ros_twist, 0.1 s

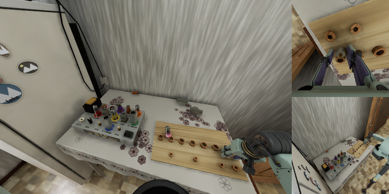R 575 -298 33, 26 -4 -96, 14 99 0, 39. Base. Head 20 38. Camera 237 30 565, 74 27 -62, 34 -94 0

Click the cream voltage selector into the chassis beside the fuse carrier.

twist: {linear: {x: 0.000, y: -0.001, z: -0.004}, angular: {x: 0.00, y: 0.00, z: 0.00}}
gripper: {position: 0.020}
cmd_vel: {linear: {x: 0.000, y: 0.000}, angular: {z: 0.00}}
head: {pan: 0.00, tilt: 0.00}
